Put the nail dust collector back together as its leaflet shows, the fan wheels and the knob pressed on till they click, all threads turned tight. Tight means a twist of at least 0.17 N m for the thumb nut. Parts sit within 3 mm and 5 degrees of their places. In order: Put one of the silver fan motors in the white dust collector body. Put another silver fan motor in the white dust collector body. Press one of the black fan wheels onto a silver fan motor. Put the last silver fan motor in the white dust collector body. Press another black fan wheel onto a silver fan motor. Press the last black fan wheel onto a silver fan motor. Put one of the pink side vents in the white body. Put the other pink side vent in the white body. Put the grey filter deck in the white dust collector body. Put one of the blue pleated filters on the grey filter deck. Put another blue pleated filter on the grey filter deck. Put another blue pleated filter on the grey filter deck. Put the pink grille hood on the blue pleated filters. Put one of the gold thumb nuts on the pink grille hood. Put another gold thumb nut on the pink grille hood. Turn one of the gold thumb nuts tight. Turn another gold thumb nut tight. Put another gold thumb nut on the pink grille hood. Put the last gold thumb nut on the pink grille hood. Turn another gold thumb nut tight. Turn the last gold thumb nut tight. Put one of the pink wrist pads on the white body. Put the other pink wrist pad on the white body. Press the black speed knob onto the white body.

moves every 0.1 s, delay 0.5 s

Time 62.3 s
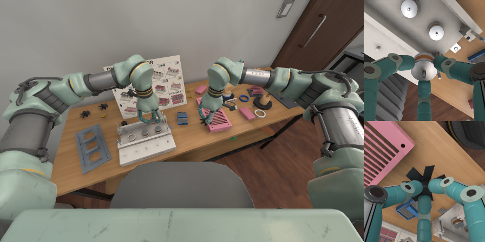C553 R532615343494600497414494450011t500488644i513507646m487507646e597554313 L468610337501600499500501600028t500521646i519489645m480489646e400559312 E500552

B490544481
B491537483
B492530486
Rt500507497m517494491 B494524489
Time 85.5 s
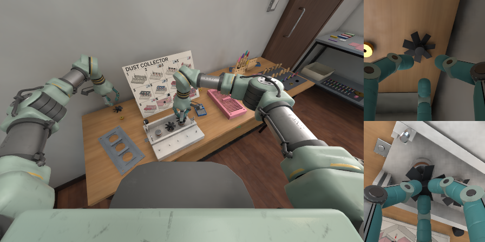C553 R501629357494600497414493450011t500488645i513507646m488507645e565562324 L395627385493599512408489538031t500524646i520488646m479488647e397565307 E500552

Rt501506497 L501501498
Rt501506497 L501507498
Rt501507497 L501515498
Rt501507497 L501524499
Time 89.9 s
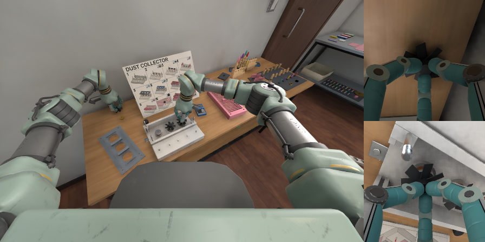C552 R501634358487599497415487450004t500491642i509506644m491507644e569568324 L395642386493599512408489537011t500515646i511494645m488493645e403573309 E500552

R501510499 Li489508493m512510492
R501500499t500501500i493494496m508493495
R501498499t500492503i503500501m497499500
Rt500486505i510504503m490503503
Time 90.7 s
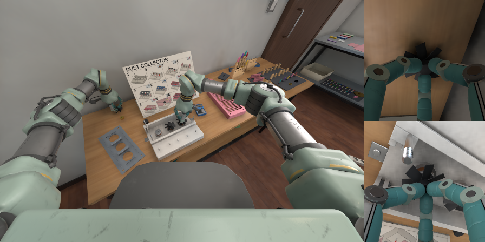C552 R501634358487599497415487450005t500492642i509507643m491508644e569568324 L395642387493599512408489537012t500515646i512495645m488494645e403573310 E500552

hold
Ri499499500
hold
hold
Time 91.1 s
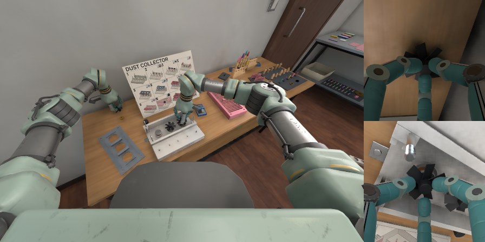C553 R501634357487599496415487450029t500477647i520511646m481511646e569567323 L395642386493599512408489537012t500515646i511495645m488494645e402573308 E500552

hold
R501490499501499500500 L501491497500501500500m512511492
R502480499501497500500t500501499i499499499m501499499 L503482496500503500500
R504466500502492499500t500506498i494497497m507496497 L508470491500507500500
R508456501502486498500t500501500i499500500m501500500 L515463483500511500500
R516454503503480497500t500505498i493496497m507496497 L526461470499516500500i488504494m514504493e468490480
R526458505503477496500t500509496i488493494m512493494 L535462459498520500500t500491495m514502493
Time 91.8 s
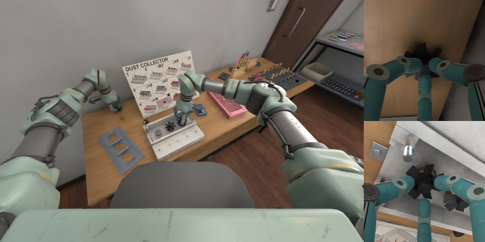C553 R501634357487599496415487450030t500477647i520511647m480511647e569567323 L395642386493599512408489537012t500515646i511495645m488494645e402573308 E500552

R537471508504475496500t500499501i502501501m498501501 L542464451498524499500
R545486511503474495500 L546465447498526499500m512505493
R551501512503473495500 L548466446498528499500
R552511513502473495500t500497501 L550466446498529500500
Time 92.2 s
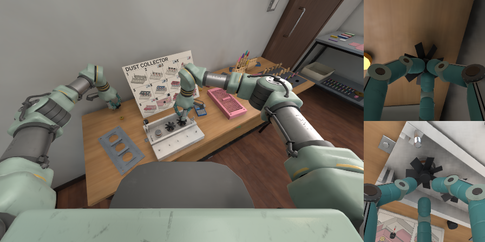C553 R503623357489599497420490440022t500480646i517510645m484509645e571559324 L398633382494599512412489545006t500512645i510498644m489498644e395569304 E500552

R550516513502475496500 L552468447498530500500
R546517511502478496500 L555470449499530499500
R537515509501482497500 L559474453499530499500
R529511506501487498500 L563478457499531499500
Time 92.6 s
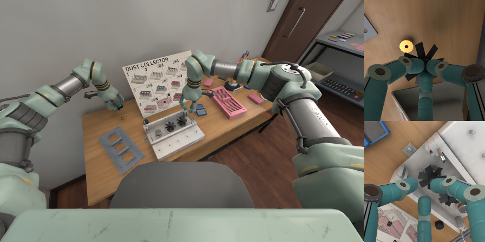C553 R515617361494600499438495421023t500480647i517510646m483510646e577552323 L411623369497599512425490566006t500512645i510497644m490497644e385566296 E500552

R518507504 L567483463499531499500
R510503502501496499500 L571489469500530499500
L573497474500529499500
R502499499 L573505477501528499500
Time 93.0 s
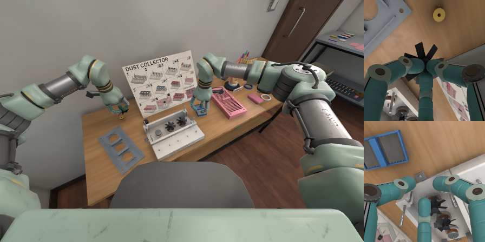C553 R529622365499600500459499409026t500479647i518510646m482510646e584552321 L426614354501599512449490585006t500512645i510497644m490497644e381562293 E500552

L567518480501527499500i488505493m511506494
R501499498500500500500 L558530484501525499500
L543540488501522499500
L528544492501518499500
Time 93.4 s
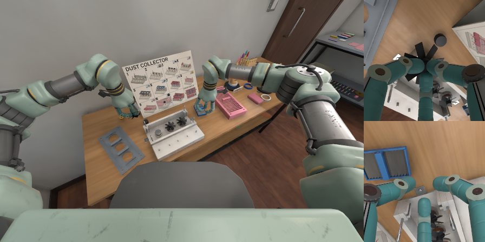C553 R533624366500600500465500406026t500479647i518510646m482510646e586552321 L447610344505599511477491597006t500512645i510497644m490497644e386561299 E500552

L515540495501514499500
L507531496501510500500
R500498499 L502519498
R500498499
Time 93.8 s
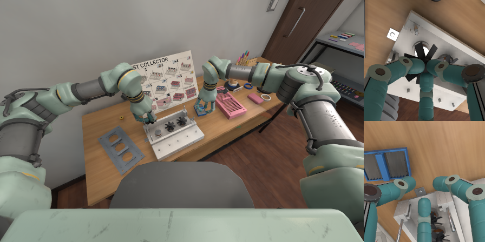C553 R533624366500600500466500406026t500479647i518510646m482510646e586552321 L465617339508599510504490599006t500512645i510497644m489497644e396566306 E500552

L500503499
hold
hold
Li489506493m512506493
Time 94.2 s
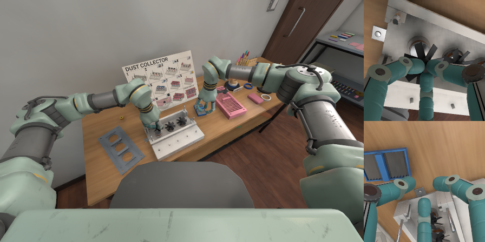C553 R533624366500600500465500406026t500479647i518510646m482510646e586552321 L469628338510599509516489598006t500512645i510497644m489497644e398572306 E500552

hold
hold
L500499499
R499499498 L500499500
hold
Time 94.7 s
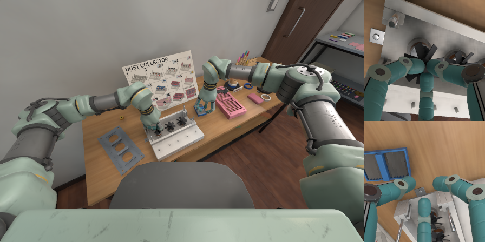C553 R533624366500600500465500406026t500479647i518510646m482510646e586552321 L469629338510599510517489598006t500512645i510497644m489497644e398573306 E500552

hold
L500499499
hold
hold
L500499497504500500500
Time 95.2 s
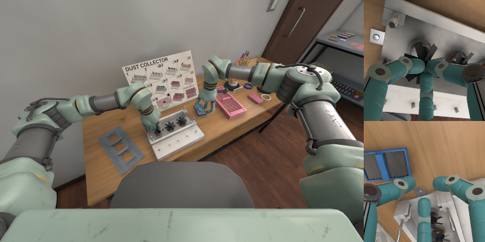C553 R533624366500600500465500406026t500479647i518510646m482510646e586552321 L469629339510599510517489598006t500512645i510497644m489498644e398573306 E500552

L500498496509499499500
L499498495512499499500
L499498495514499499500
L500498495515499500500t500490495i490506494m511507493
L500499495515498500500
L500499495515498500500
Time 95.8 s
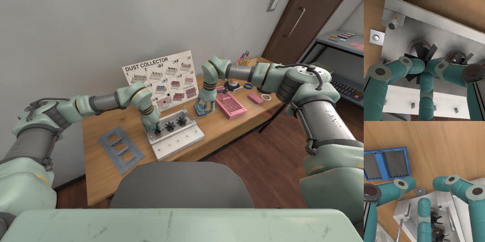C553 R533624366500600500465500406026t500479647i518510646m482510646e586552321 L469630338510599511517488598006t500512645i510497644m489498644e398573306 E500552

L500499494515498500500
L500499495514499500500e496491500
L501499495514499500500e499467509
L500498496511499500500e503453514
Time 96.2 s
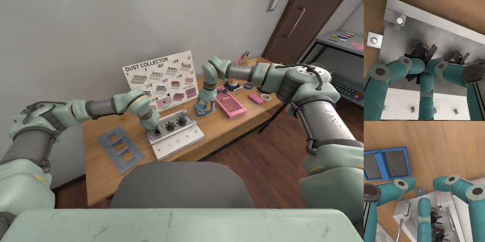C553 R533624366500600500465500406026t500479647i518510646m482510646e586552321 L468629338510596525516474595006t500512645i510498644m489498644e395574303 E500552

L499498497e503459512
hold
hold
hold
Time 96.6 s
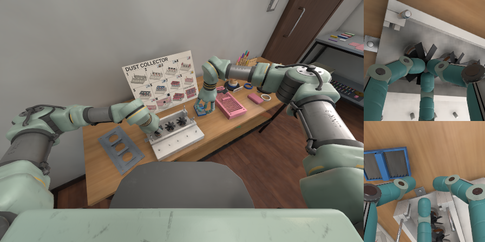C553 R533624366500600500465500406026t500479647i518510646m482510646e586552321 L468629337509592539514460590006t500512645i510498644m489498644e394573303 E500552

hold
hold
L507502498502501500500t500488494i488506493m513506493e513476512
Re498501501 L505506498503501501500t500488493m514507492e528446522
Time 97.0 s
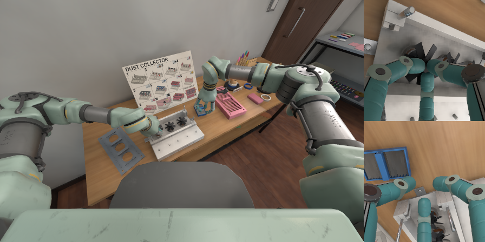C553 R533624366500600500465500406026t500479647i518510646m482510646e586552321 L468629337509588546513453587006t500512645i510498644m489498644e394563306 E500552

L503508498e539429526
L497508498502500502500i488507492m513507492e540431522
L494506499e530454513
L494504499500499501500
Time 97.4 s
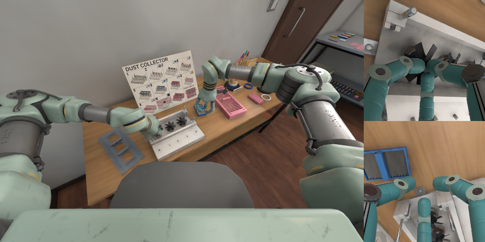C553 R533624366500600500465500406026t500479647i518510646m482510646e586552321 L468629337509588546513453587006t500512645i510498644m489498644e395562306 E500552

L496503499
Le506494502
hold
hold
